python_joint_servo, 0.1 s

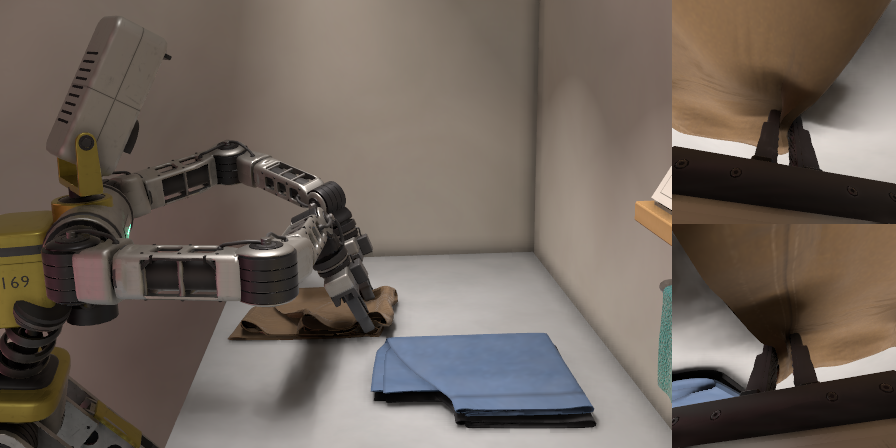R joints 90 25 -91 98 64 -82 87, 524 -64 803, 45 -1 -89, 19 98 8, 16. L joints 102 30 -107 88 -92 60 -134, 562 97 801, 35 -17 -92, 25 96 -8, 12. Torso joints 241. Base. Camera 237 -1463 1350, 16 96 -24, 98 -18 -4
right.servo_j([1.574, 0.438, -1.596, 1.712, 1.118, -1.431, 1.523])
right.gripper.move(0.016)
left.servo_j([1.773, 0.522, -1.870, 1.532, -1.605, 1.047, -2.337])
left.gripper.move(0.012)
torso.move(0.241)
base.move(0.000, 0.000, 0.000)

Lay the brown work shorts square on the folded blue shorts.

right.servo_j([1.569, 0.427, -1.597, 1.694, 1.126, -1.430, 1.517])
right.gripper.move(0.008)
left.servo_j([1.768, 0.510, -1.873, 1.524, -1.604, 1.049, -2.335])
left.gripper.move(0.005)
